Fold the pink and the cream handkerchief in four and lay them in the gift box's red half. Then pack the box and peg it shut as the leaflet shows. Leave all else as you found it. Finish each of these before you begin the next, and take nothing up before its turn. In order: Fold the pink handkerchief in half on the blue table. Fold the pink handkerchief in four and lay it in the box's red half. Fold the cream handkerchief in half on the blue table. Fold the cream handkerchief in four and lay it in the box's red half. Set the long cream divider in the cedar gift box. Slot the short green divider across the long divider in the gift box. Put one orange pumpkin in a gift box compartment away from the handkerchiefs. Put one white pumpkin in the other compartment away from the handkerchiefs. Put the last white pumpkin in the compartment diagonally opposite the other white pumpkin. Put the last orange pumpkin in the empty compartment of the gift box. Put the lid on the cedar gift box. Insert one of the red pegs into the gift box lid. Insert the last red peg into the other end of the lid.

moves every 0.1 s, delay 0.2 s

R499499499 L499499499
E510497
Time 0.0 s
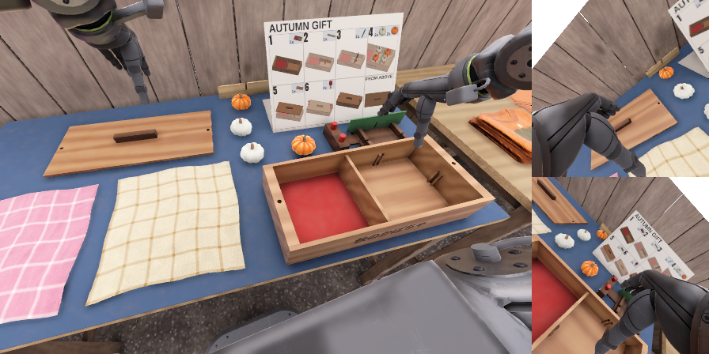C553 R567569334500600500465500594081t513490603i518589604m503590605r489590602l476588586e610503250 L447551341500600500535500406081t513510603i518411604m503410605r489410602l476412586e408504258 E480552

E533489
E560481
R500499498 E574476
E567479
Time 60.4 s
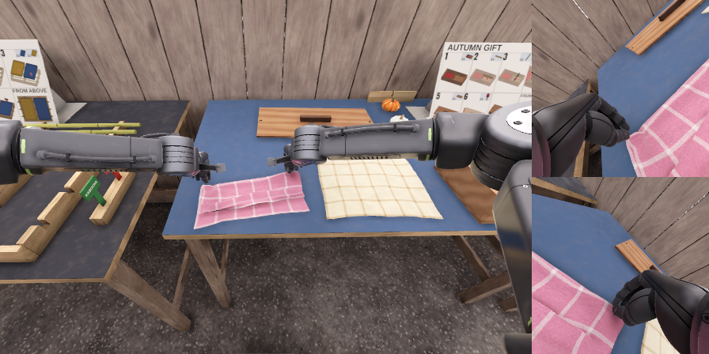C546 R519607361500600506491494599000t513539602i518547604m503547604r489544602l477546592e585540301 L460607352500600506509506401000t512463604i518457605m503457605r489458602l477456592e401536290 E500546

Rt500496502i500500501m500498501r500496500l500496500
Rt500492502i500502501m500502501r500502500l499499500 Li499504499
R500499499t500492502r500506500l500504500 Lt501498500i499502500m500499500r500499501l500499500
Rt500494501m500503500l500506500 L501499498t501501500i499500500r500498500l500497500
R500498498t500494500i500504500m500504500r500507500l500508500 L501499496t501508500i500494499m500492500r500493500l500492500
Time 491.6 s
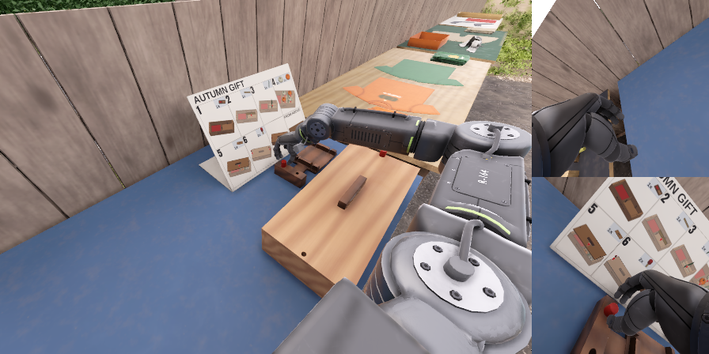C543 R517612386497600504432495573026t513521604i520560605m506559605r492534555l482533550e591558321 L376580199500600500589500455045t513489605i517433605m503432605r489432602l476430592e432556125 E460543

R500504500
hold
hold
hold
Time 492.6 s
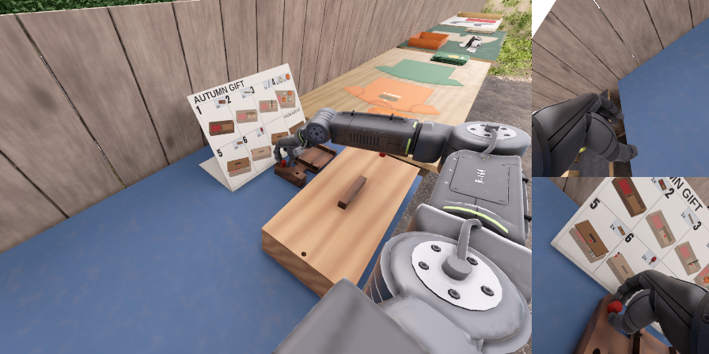C543 R517614386496600504432495573018t513527603i519558605m505557604r492534555l482533549e591558321 L376580199500600500589500455045t513489605i517433605m503432605r489432602l476430592e432556125 E460543

Rt500501500i500499500m500499500
Rt500498500i500499500
Rt500501500i500497500m500497500
Rt500502500i500499500m500499500
R500499499t501509498i500497499m500497499r500500498l500500498
Rt500501500i500499500m500499500r499500500l501500500
Rt500507498i500496499m500496499r500500499l500500499
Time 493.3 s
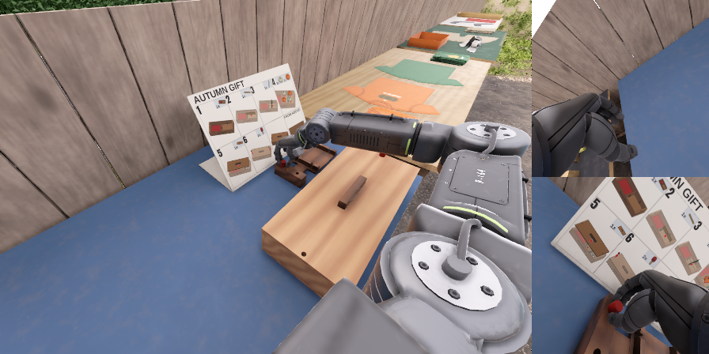C543 R516614386496600504432495573016t513526604i520555605m505554605r492534555l482533550e591558321 L376580199500600500589500455045t513489605i517433605m503432605r489432602l476430592e432556125 E460543

Rt501513495i499492498m499492497r500500498l500500498
Rt502518493i499490497m499491496
Rr500500498l501500498
Rm500492497r500500498l501501498
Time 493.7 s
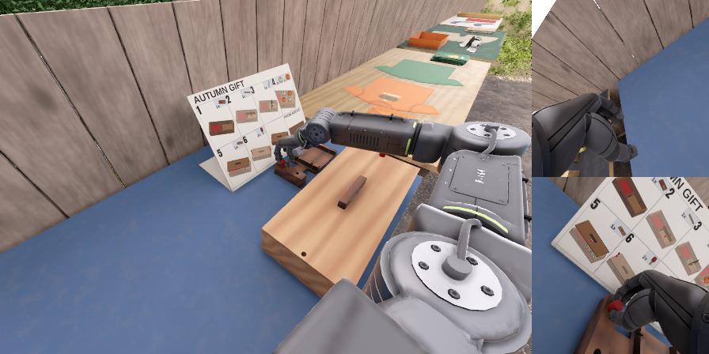C543 R516614386496600504432495573011t513529603i520553605m505552604r492534553l482533548e591558321 L376580199500600500589500455045t513489605i517433605m503432605r489432602l476430592e432556125 E460543

Ri498490497r500500498
Rr500500498l500500498
hold
Rr500500498l500500498
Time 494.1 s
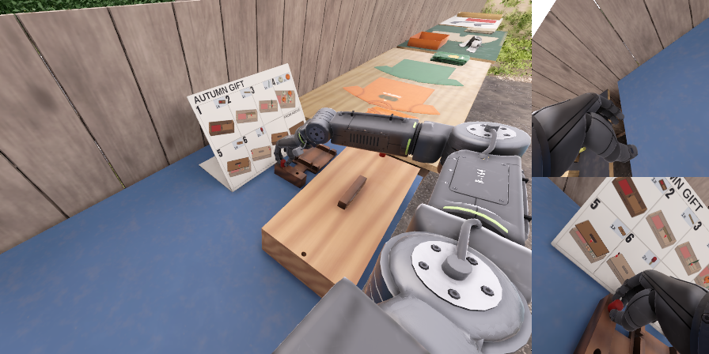C543 R516614386496600504432495573010t513530603i520553605m505551604r492534550l482533545e591558321 L376580199500600500589500455045t513489605i517433605m503432605r489432602l476430592e432556125 E460543

hold
hold
Rr500501498l500501499
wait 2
R500499499
R500497499
R500495499t501516494r500501500
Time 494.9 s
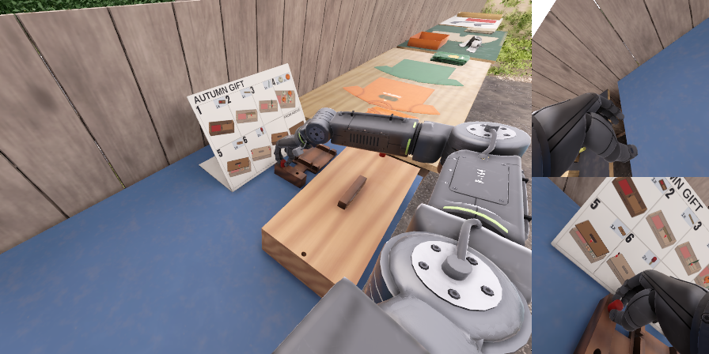C543 R516614386496600504432495573010t513530603i520553605m505551604r492535547l482535543e591558321 L376580199500600500589500455045t513489605i517433605m503432605r489432602l476430592e432556125 E460543

R501493499
R501493499
R500493499
R500493499
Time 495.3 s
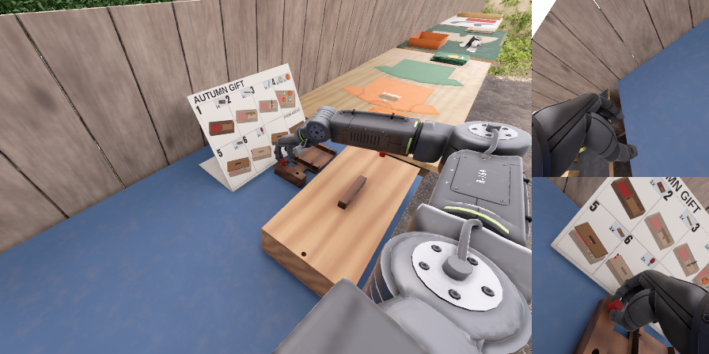C543 R516612386496600504432495573010t513529603i520553605m505552604r492535548l482535543e591558321 L376580198500600500589500455045t513489605i517433605m503432605r489432602l476430592e432556124 E460543

R500492499
R501492499
R500492499
R500492500
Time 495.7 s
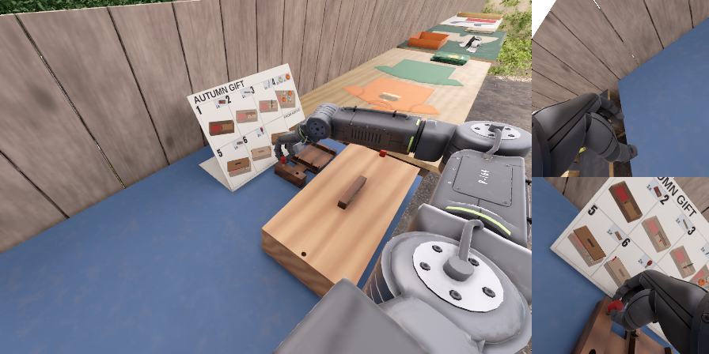C543 R516610386497600504432495573010t513529603i520553605m505552604r492535548l482535543e591557320 L376580199500600500589500455045t513489605i517433605m503432605r489432602l476430592e432556124 E460543

R500492500
R501492500
R501492499
R501493499
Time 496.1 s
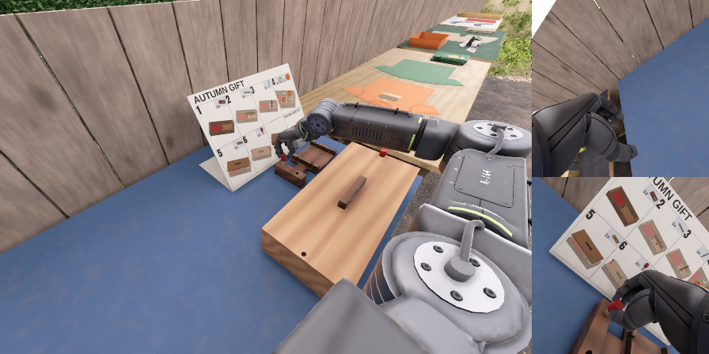C543 R516607386496600504432495573010t513529603i520553605m505552604r492535548l482535543e591557320 L376580199500600500589500455045t513489605i517433605m503432605r489432602l476430592e432556125 E460543

R500493499
R500495499
hold
hold
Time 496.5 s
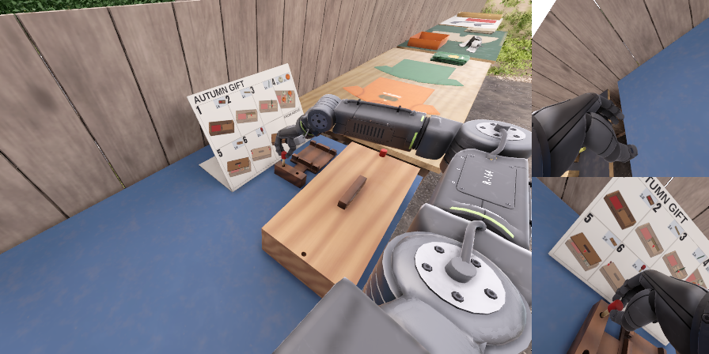C543 R516605386496600504432495573010t513529603i520553605m505552604r492535548l482535543e591557320 L376580199500600500589500455045t513489605i517433605m503432605r489432602l476430592e432556125 E460543

hold
R500494500
R500487499
R499477498
R498469497
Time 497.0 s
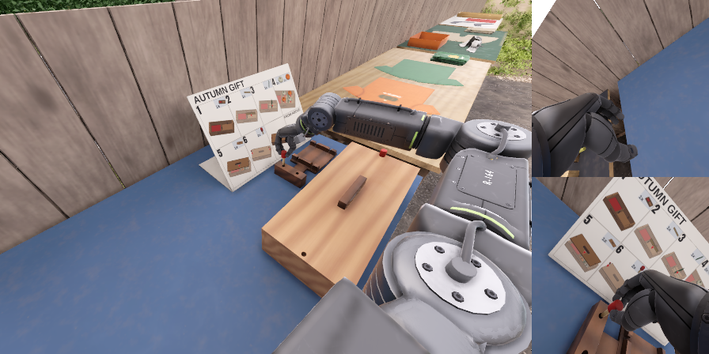C543 R516603386496600504432495573010t513529603i520553605m505552604r492535548l482535543e591557320 L376580199500600500589500455045t513489605i517433605m503432605r489432602l476430592e432556125 E460543

R494463495
R490462492
R484467486
R478473480
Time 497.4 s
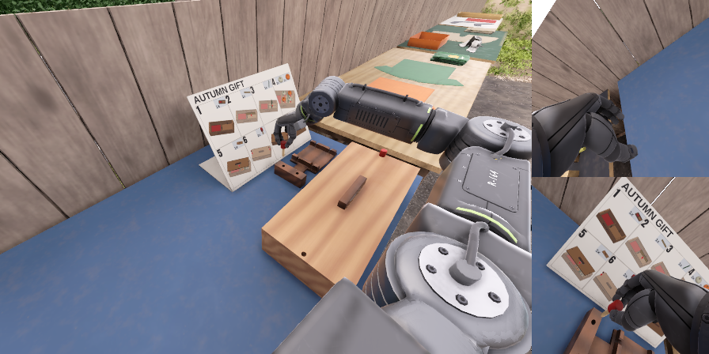C543 R514591385496600504432495573010t513529603i520553605m505552604r492535548l482535543e591556321 L376580199500600500589500455045t513489605i517433605m503432605r489432602l476430592e432556125 E460543

R473481475
R471487472
R472492472
R474495473
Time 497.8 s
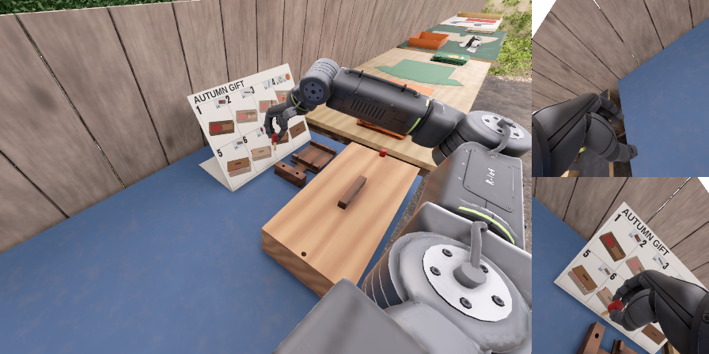C543 R504583376497600504432495573010t513529603i520553605m505552604r492535548l482535543e588555323 L376580199500600500589500455045t513489605i517433605m503432605r489432602l476430592e432556125 E460543

R480497478
R485498484i498489496r499501499
R492499491
hold
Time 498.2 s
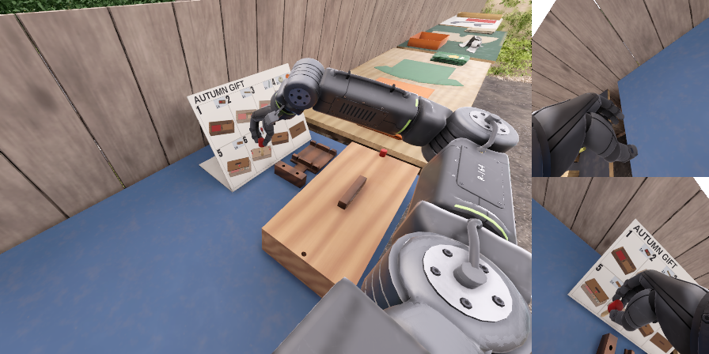C543 R498583369497600504432495573010t513529603i520553605m505552604r492536547l482535543e585555326 L376580199500600500589500455045t513489605i517433605m503432605r489432602l476430592e433556125 E460543

hold
hold
hold
B493500500
B482500500
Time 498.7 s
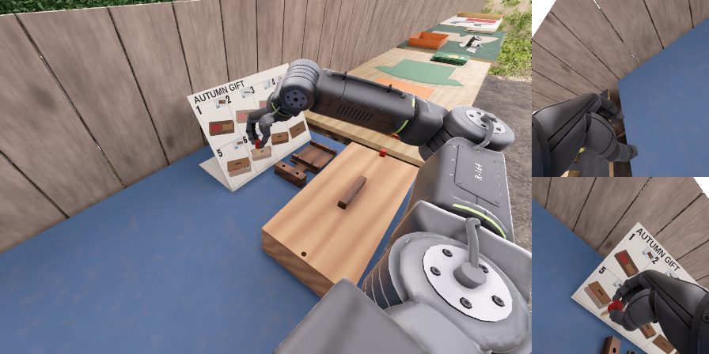C543 R497583368496600504432495573010t513529603i520552605m505551604r491536547l482535543e585555326 L376580199500600500589500455045t513489605i517433605m503432605r489432602l476430592e433556125 E460543

B469500500
B458500500
B448500501
B442500501
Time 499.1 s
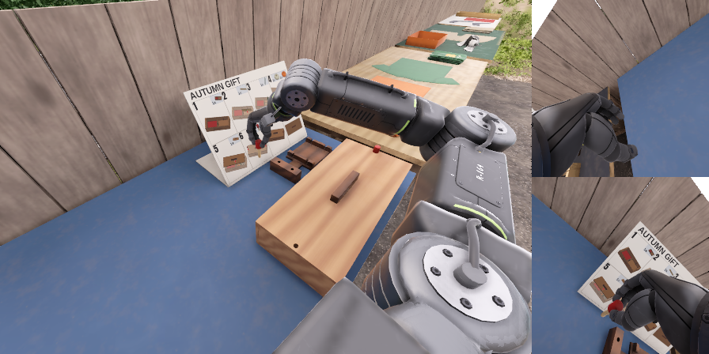C543 R500582363497600504431495572010t513529603i520552605m505551604r491536547l482535543e588553321 L380579193500600500590500456045t513489605i517433605m503432605r489432602l476430592e438555119 E460543

B437500500
B436500500
B437500501
B441500501
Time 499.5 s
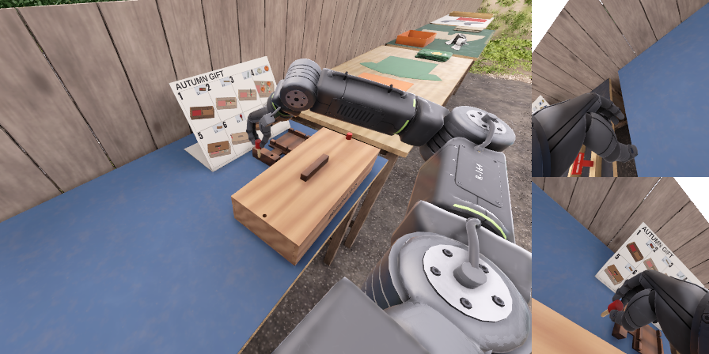C543 R498579365496600504431495572010t513529603i520552605m505551604r491536547l482535543e587551323 L378577194500600500590500455045t513489605i517433605m503432605r489432602l476430592e436553121 E460543

B447500500
B456500500
B467500500
B479500500
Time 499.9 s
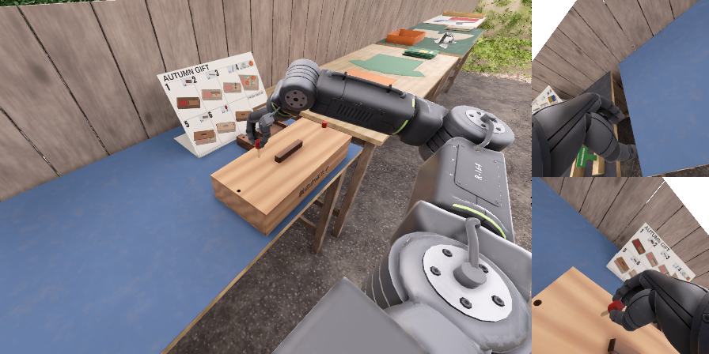C543 R497580363496600504432494573010t513529603i520552605m505551604r491536547l482535543e583553323 L376578193500600500589500455045t513489605i517433605m503432605r489432602l476430592e432554121 E460543

B491500500
hold
hold
hold
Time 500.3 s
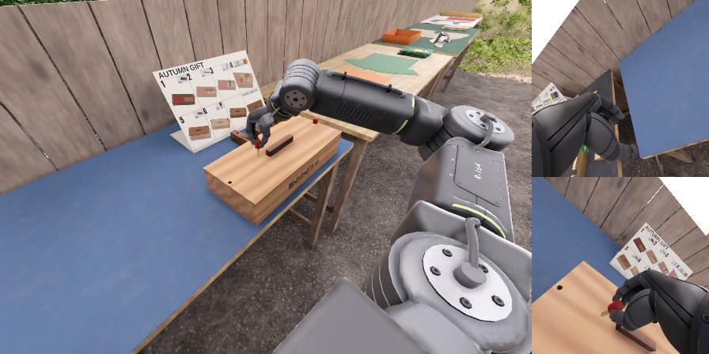C543 R495582370496600504432495573010t513529603i520552605m505551604r491536547l482535543e582555328 L373580201500600500589500455045t513489605i517433605m503432605r489432602l476430592e429556127 E460543

hold
Rt503516494
hold
hold
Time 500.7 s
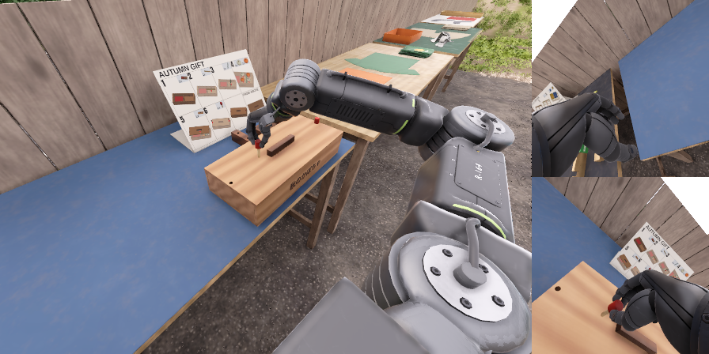C543 R496580369496600504432495573010t513529603i520552605m505551604r491536547l482535543e584552327 L375577200500600500589500455045t513489605i517433605m503432605r489432602l476430592e432553126 E460543

R498500498
R496500495
R491500491500499500500
R487500487500498500500
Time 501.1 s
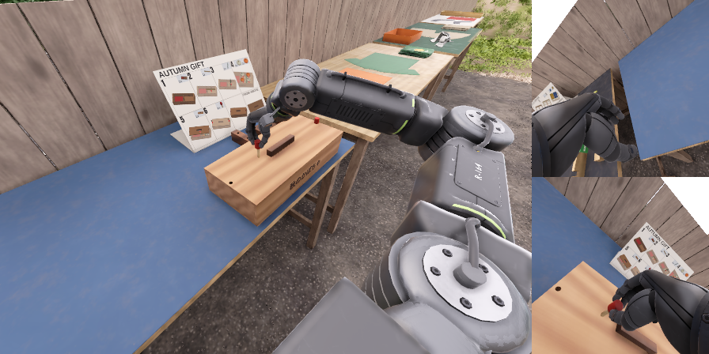C543 R496580369496600504432495573010t514529603i520552605m505551604r491536547l482535543e584552328 L375577200500600500589500455045t513489605i517433605m503432605r489432602l476430592e432553126 E460543

R484500485500497500500
R482501483
R481501482500498500500
R480502481500497500500
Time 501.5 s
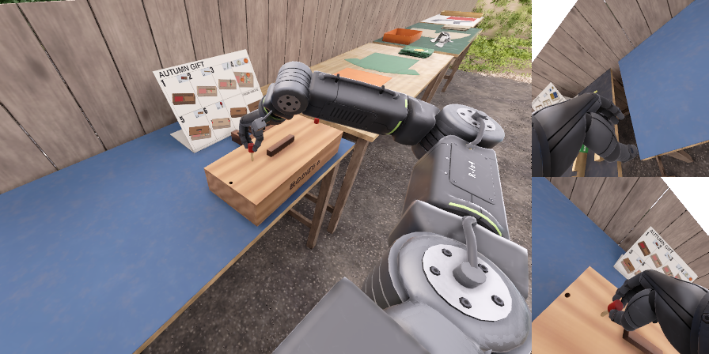C543 R489580364496600504430495571010t514529603i520552605m505551604r491536547l482535543e581552330 L375577200500600500589500455045t513489605i517433605m503432605r489432602l476430592e432553126 E460543

R480502481500497500500t501516494m500494497
R481502482500497500500
R481503482
R482504483500497501500
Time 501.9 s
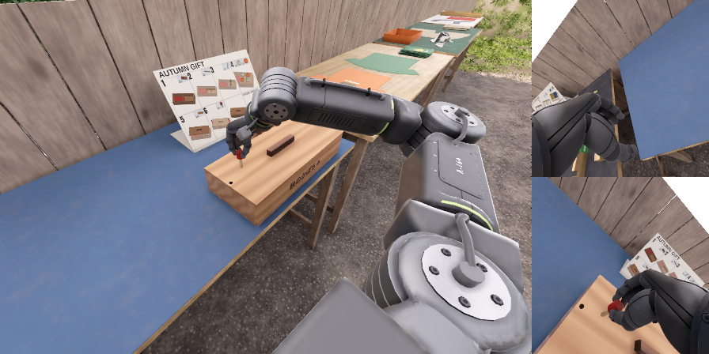C543 R482581358497600504427495568010t513529603i520552605m505551604r491536547l482535543e576552333 L375577200500600500589500455045t513489605i517433605m503432605r489432602l476430592e432553126 E460543

R487510487
R493514492
R498514497500499500500
R500511499
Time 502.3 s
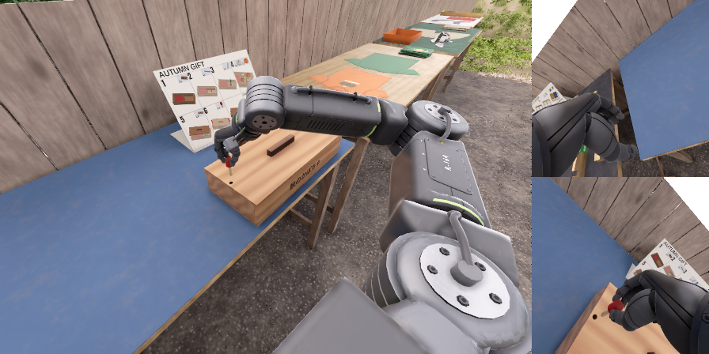C543 R478584354496600504426495567010t513529603i520552605m505551604r491536547l482535543e572553335 L375577200500600500589500455045t513489605i517433605m503432605r489432602l476430592e432553126 E460543

R501506499
hold
hold
hold
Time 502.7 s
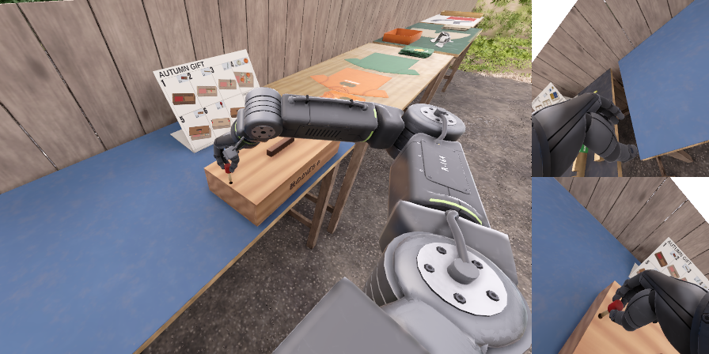C543 R478587353496600504425495566010t513529603i520552605m505551604r491536547l482535543e572554335 L375577200500600500589500455045t513489605i517433605m503432605r489432602l476430592e432553126 E460543

hold
R501501500i497488495
R501502500
R501504500
R501504500i499489496
R501505500
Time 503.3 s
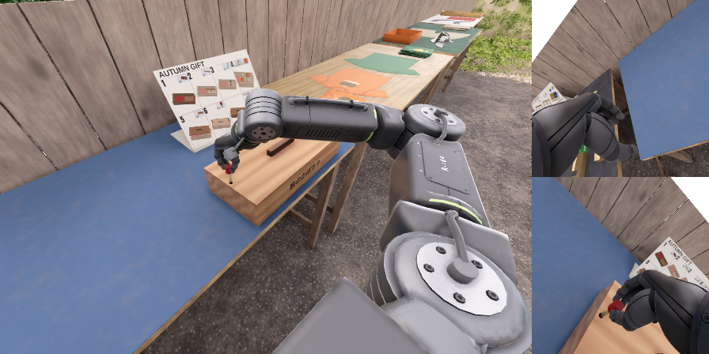C543 R478588354496600504425495566010t513529603i519552604m505551604r491536547l482535543e572554335 L375577200500600500589500455045t513489605i517433605m503432605r489432602l476430592e432553126 E460543

R501505500
R501505499
R501505499
R500505499
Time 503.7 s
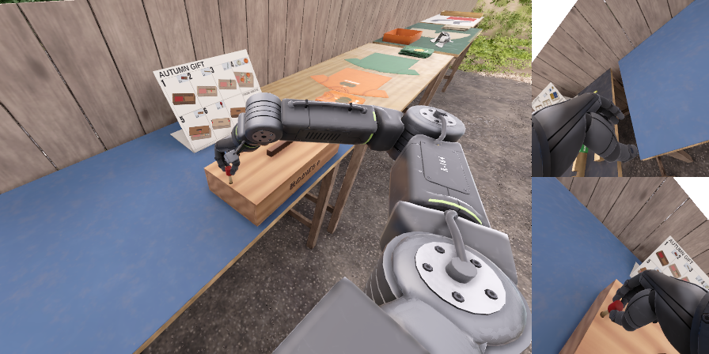C543 R478589354496600504425495566010t513529603i520552604m505551604r491536547l482535543e572555335 L375577200500600500589500455045t513489605i517433605m503432605r489432602l476430592e432553126 E460543

R500506499
R501506499
R501506499
R501506499
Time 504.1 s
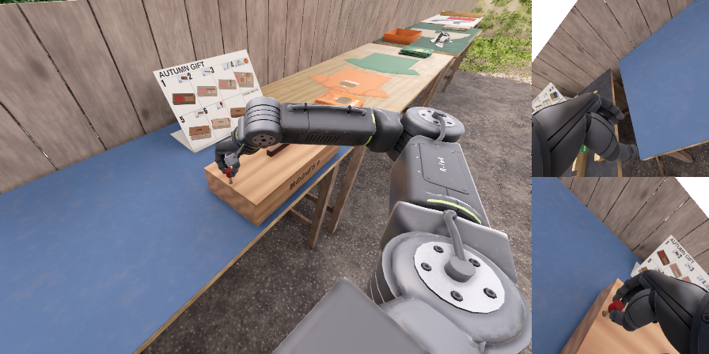C543 R478591354496600504425495566010t512529603i520552604m505552604r491536547l482535543e572555335 L375577200500600500589500455045t513489605i517433605m503432605r489432602l476430592e432553126 E460543

R501506499
R501506499
R501506499
R501506499
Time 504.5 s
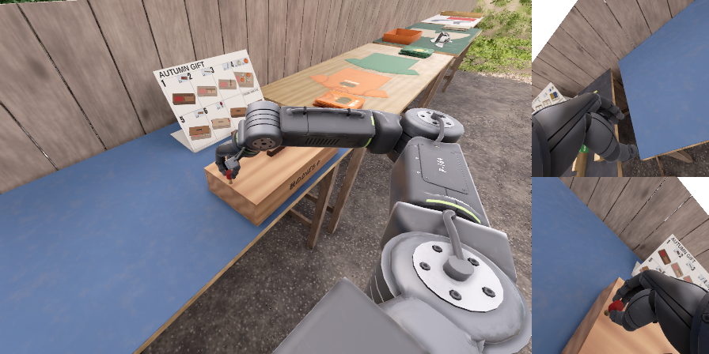C543 R478593354496600504425494566010t512529603i520552604m505552604r491536547l482535543e573556335 L375577200500600500589500455045t513489605i517433605m503432605r489432602l476430592e432553126 E460543

R501506500
R501506500
R501506499
R501506499
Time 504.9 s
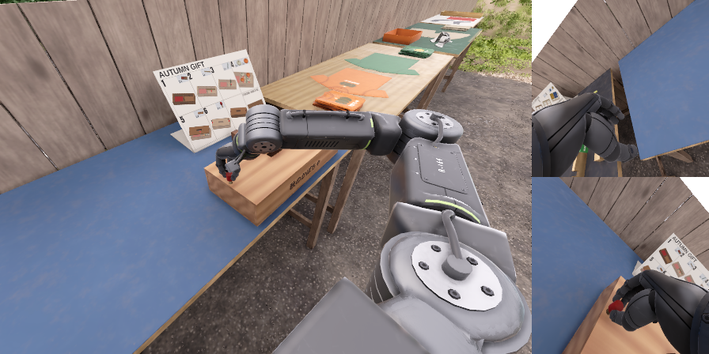C543 R478595354496600504425494566010t512529603i520552604m505552604r491536547l482535543e573556335 L375577200500600500589500455045t513489605i517433605m503432605r489432602l476430592e432553126 E460543

R501506499
R501505499
R501505499
R501505499
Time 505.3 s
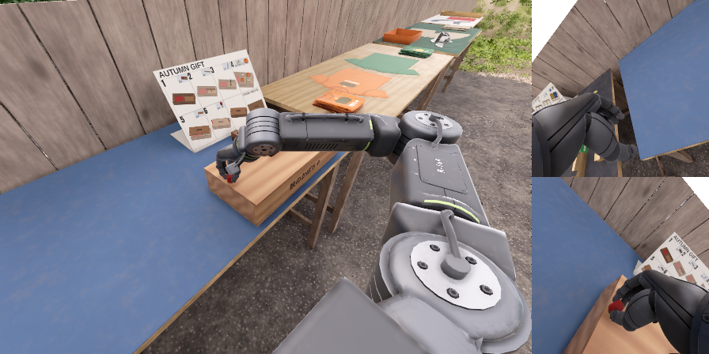C543 R478596354496600504426494566010t512529603i520552604m505552604r491536547l482535543e573557335 L375577200500600500589500455045t513489605i517433605m503432605r489432602l476430592e432553126 E460543

R501506499
hold
R501505499
R501505499
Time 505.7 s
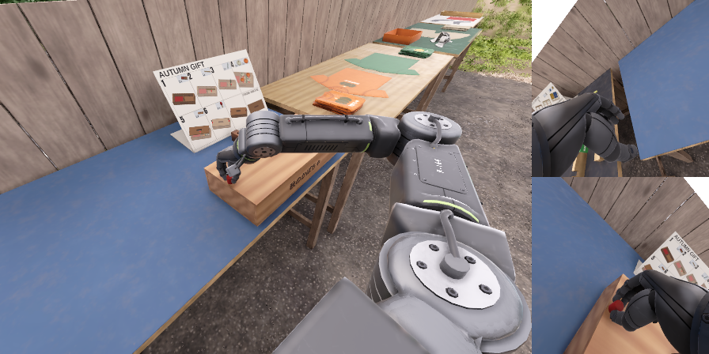C543 R477597354496600504425494566010t512529603i520552604m505552604r491536547l482535543e573557335 L375577200500600500589500455045t513489605i517433605m503432605r489432602l476430592e432553126 E460543

R501505499
hold
R501499499t504516494
hold
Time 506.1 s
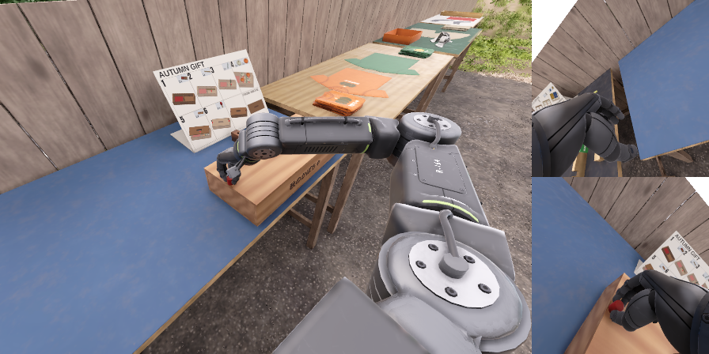C543 R477598354496600504425494566010t512529603i520552604m505552604r491536547l482535543e573557335 L375577200500600500589500455045t513489605i517433605m503432605r489432602l476430592e432553126 E460543

hold
hold
hold
hold
R501501498t505519492i498487495m500491497
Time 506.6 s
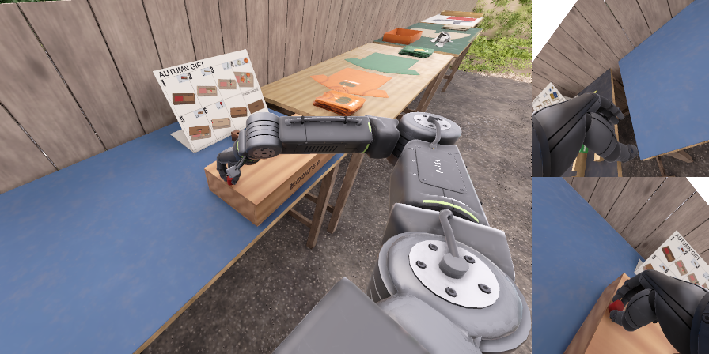C543 R478598354496600504425494566010t512530603i520552604m505552604r491536547l482535543e573557335 L375577200500600500589500455045t513489605i517433605m503432605r489432602l476430592e432553126 E460543

R501502498t505521491m500490496
R501504498i498486495
hold
R501504499
R501505499
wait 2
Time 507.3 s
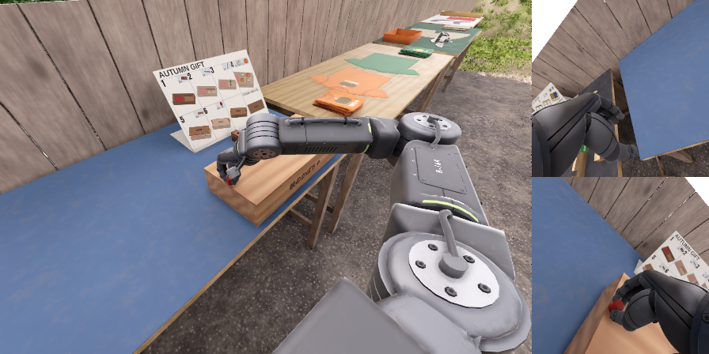C543 R477598354496600504426494566010t512530603i520552605m505552604r491536547l482535543e573557335 L375577200500600500589500455045t513489605i517433605m503432605r489432602l476430592e432553126 E460543

hold
R501505499
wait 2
R500506499
hold
R501505499
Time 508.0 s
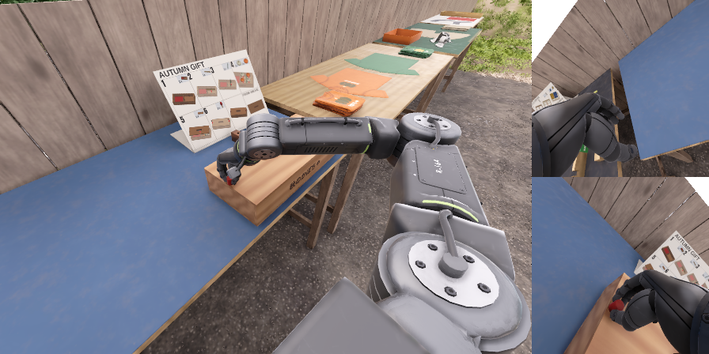C543 R477598354496600504426494566009t512530603i520552605m505552604r491536547l482535543e573557335 L375577200500600500589500455045t513489605i517433605m503432605r489432602l476430592e432553126 E460543

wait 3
R500504499
R500502499
R500501499
R501499499
R501498499
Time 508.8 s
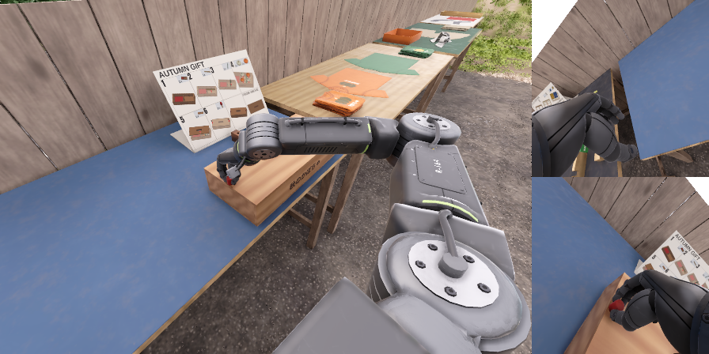C543 R477598354496600504426494566010t513530603i520552605m505552604r491536547l482535543e572557335 L375577200500600500589500455045t513489605i517433605m503432605r489432602l476430592e432553126 E460543

R501498499
R500497499
hold
R500497499
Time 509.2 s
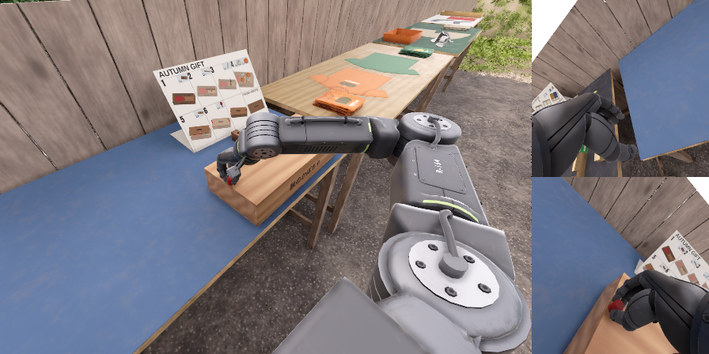C543 R478598354496600503425495566010t513530603i520552605m505552604r491536547l482535543e573557335 L375577200500600500589500455045t513489605i517433605m503432605r489432602l476430592e432553126 E460543

Rt505521491i497485494
hold
hold
hold
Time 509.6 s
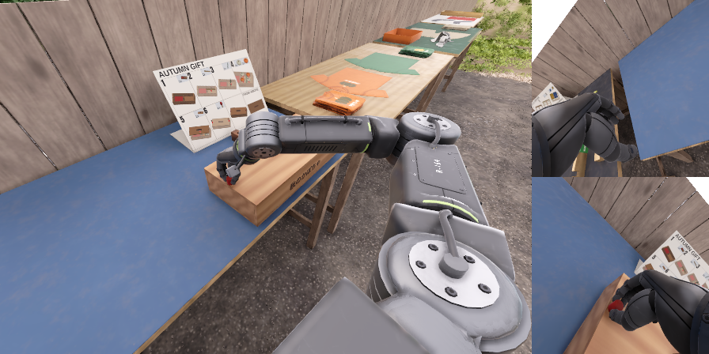C543 R478598354496600504425495566010t514529603i520552605m505551604r491536547l482535543e573557335 L375577200500600500589500455045t513489605i517433605m503432605r489432602l476430592e432553126 E460543

R501500498
R501501498
R501502499t502521491i498485494
R500503499t502516494i498489496m500493497
Rt501506498i499496499m500498499
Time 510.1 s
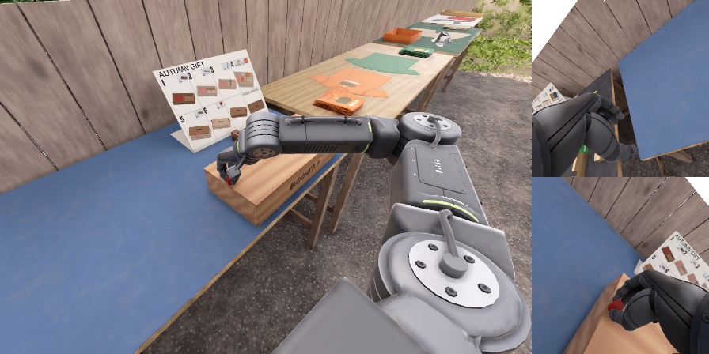C543 R478598354496600504425494566010t515529603i519552605m505551604r491536547l482535543e573557334 L375577200500600500589500455045t513489605i517433605m503432605r489432602l476430592e432553126 E460543

Rt500499500i500501500m500501500
R501502499i500501500
R501501499t501498500i500502500m500502500
hold
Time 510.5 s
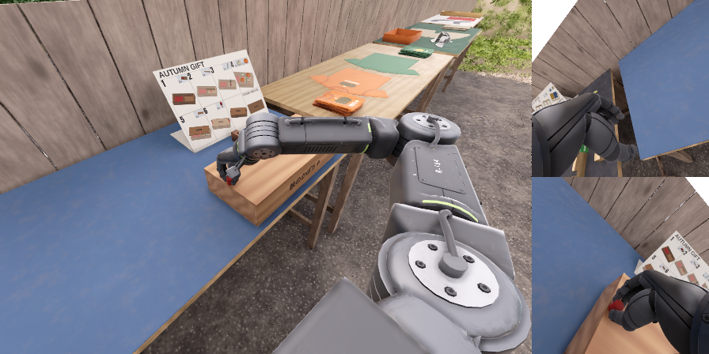C543 R477598354496600504425494566013t514528604i520553605m505552604r491536547l482535543e572557335 L375577200500600500589500455045t513489605i517433605m503432605r489432602l476430592e432553126 E460543

Rt500498500i500503500m500503500
R501499499t499495500i500504500m500505500r500499503l500500501
hold
R501498499t499492500i500505500m500506500l501498504
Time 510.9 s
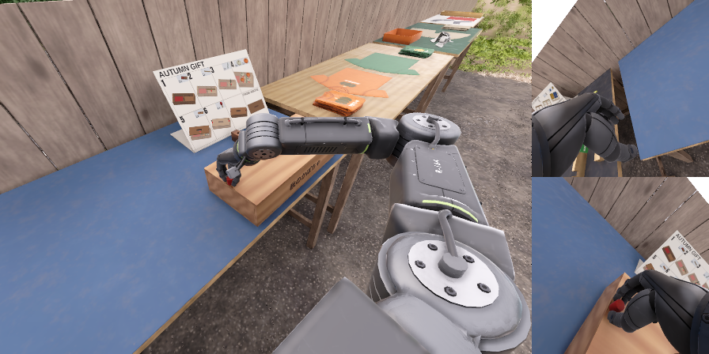C543 R477598354496600504425495566019t514525604i520557605m505556604r491536547l482535543e573557335 L375577200500600500589500455045t513489605i517433605m503432605r489432602l476430592e432553126 E460543

R501498500t499495501i500502501m500503501r500499505l500499503
R501497500t499493501i500505501m500505501
R501497500i500504500r500499504l500500501
Rm500503500l501500501
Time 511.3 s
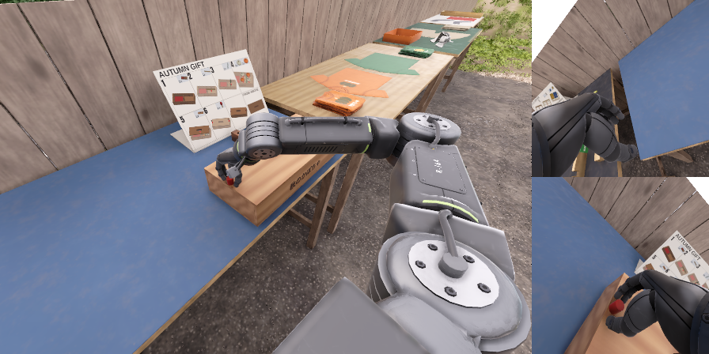C543 R478598354496600504425495566033t513517605i520562606m505562605r491534553l481533547e573557335 L375577200500600500589500455045t513489605i517433605m503432605r489432602l476430592e432553126 E460543

Rl501500501
Rt500499500r500500501l500500501
Rl500500501
Rl500500501
R500499499l501500501
R500497499
R500494500t500498500i500502500m500502500
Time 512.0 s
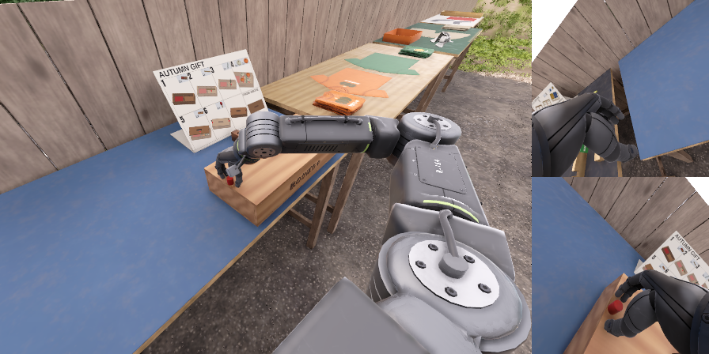C543 R477597354496600504425495566038t513514605i520564605m505564605r491534555l482533549e573557335 L375577200500600500589500455045t513489605i517433605m503432605r489432602l476430592e432553126 E460543

R501489500l500500501
R502483500t500498500i500502500m500502500
R502477500t500497500i500503500m500503500
R503473501
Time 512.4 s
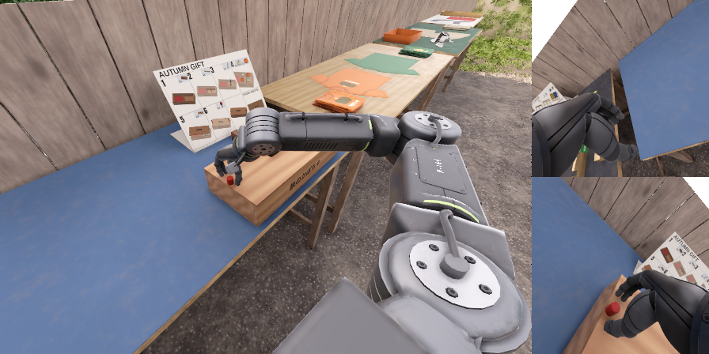C543 R477594354496600504425495566041t513513605i520566605m505566605r491534555l482533550e573556335 L375577200500600500589500455045t513489605i517433605m503432605r489432602l476430592e432553126 E460543

R505469502t500496500i500504500m500504500
R507468504t500498500i500502500m500502500
R509467505t500495500i500505500m500505500
R512469507t500498500i500502500m500502500
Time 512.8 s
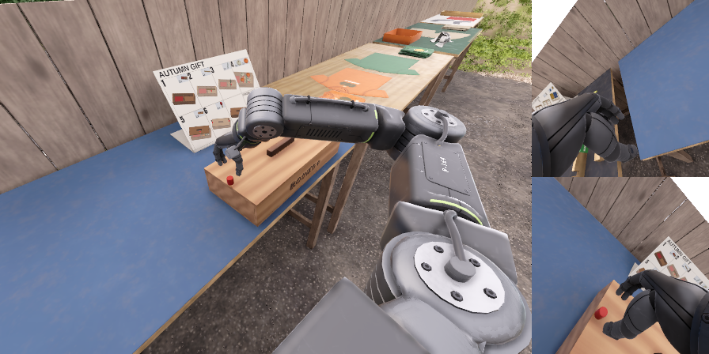C543 R479584355496600504425495566048t513509605i520570605m505570605r491534555l482533550e573554335 L375577200500600500589500455045t513489605i517433605m503432605r489432602l476430592e432553126 E460543

R517472509t500494500i500505500m500505500
R522476511t500497500i500502500m500502500
R526481511t500494500i500505500m500505500
R528484512t500497500i500503500m500503500
